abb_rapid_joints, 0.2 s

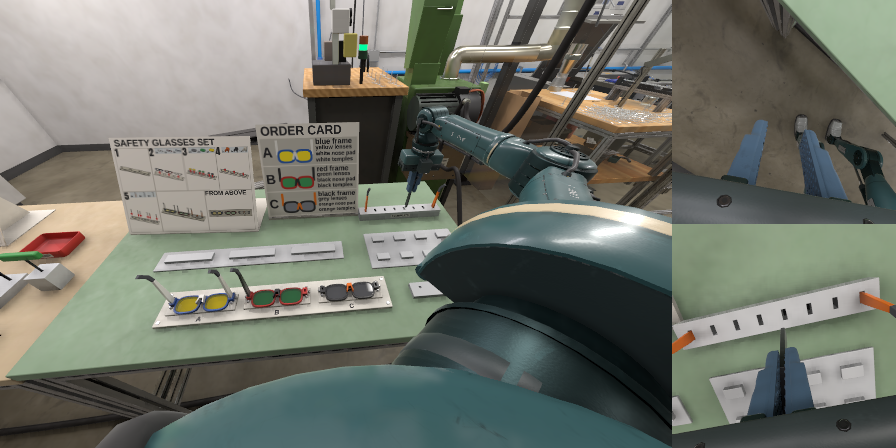R joints 58 79 -55 65 -96 90 18, 411 -630 130, 3 1 -100, -56 -83 -2, 5. L joints 94 62 -100 100 -89 83 -147, 462 324 131, 0 0 -100, -9 -100 0, 32. Torso joints 470. Base. Head -40 42. Camera 95 -53 525, 57 -47 -67, -64 -77 0
T_ROB_R: MoveAbsJ [58.1,78.7,-54.5,64.6,-96.2,89.7,18.3], vmax, fine, tool0;
T_ROB_R: g_MoveTo 4.8;
T_ROB_L: MoveAbsJ [94.0,61.9,-99.9,100.2,-89.2,83.1,-147.0], vmax, fine, tool0;
T_ROB_L: g_MoveTo 32.4;
Set_torso [470.4];
Set_base [0.0,0.0,0.0];
Set_head [-39.6,42.0];

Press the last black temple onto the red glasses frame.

T_ROB_R: MoveAbsJ [53.1,87.8,-55.3,81.0,-90.1,86.4,27.1], vmax, fine, tool0;
T_ROB_R: g_MoveTo 0.0;
T_ROB_L: MoveAbsJ [93.9,61.8,-99.9,100.0,-89.2,83.1,-147.1], vmax, fine, tool0;
